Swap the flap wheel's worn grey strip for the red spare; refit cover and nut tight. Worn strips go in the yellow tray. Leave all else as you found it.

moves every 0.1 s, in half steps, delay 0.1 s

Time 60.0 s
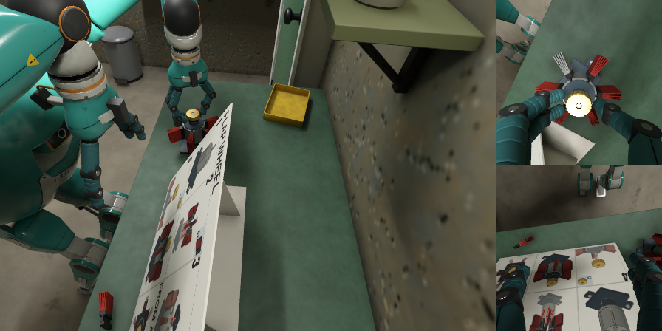C551 R454593326500600500513500599126t500425646i512574647m488574647e416555263 L475620390500600500598500518036t500527645i512474647m488474646e452557461

L499500498500606500500
L501500497500606500500
L501500497500606500500
L499500498500606500500e507514500
L499502498502606499500
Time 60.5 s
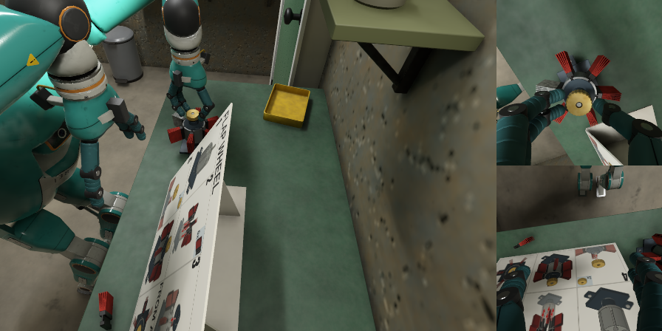C551 R454594326500600500513500599126t500425646i512574647m488574647e416555263 L475620390500600500575500434036t500527645i512474647m488474646e455562462

L497500499502606499500
L498500501500604500500e507514503
L498500501500604500500
L500500500500606500500
L499502498500606500500e506514501
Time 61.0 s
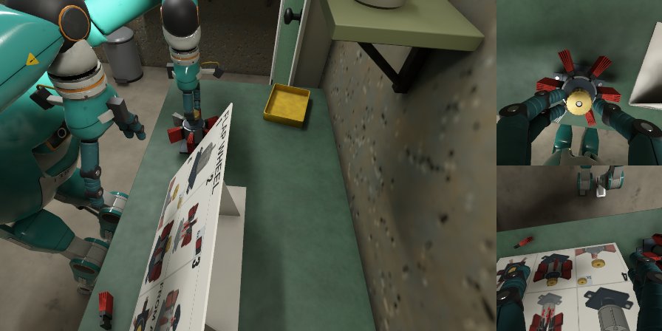C551 R454593326500600500513500599126t500425646i512574647m488574647e416554263 L475620390500600500486500401036t500527645i512474647m488474646e457567462

L498500501500606500500
L498500501500606500500
L498500501500606500500
L498500501500606500500e506514501
L498500501500606500500
